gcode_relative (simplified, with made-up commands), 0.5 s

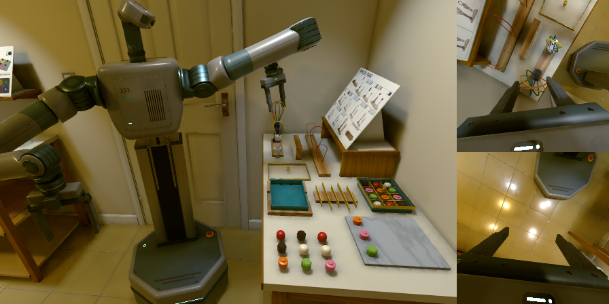R 465 -236 78, 0 0 -100, 0 100 0, 128. L -119 641 215, 9 15 -98, 31 -94 -12, 73. Base. Camera 1152 160 635, -88 14 -45, 18 98 -6

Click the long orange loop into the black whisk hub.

T1 G91 G1 X0.1 Y-0.5 Z-0.2
T2 G91 G1 X0.8 Y-0.2 Z-10.5 A0.0 B0.0 C0.0 S63.2
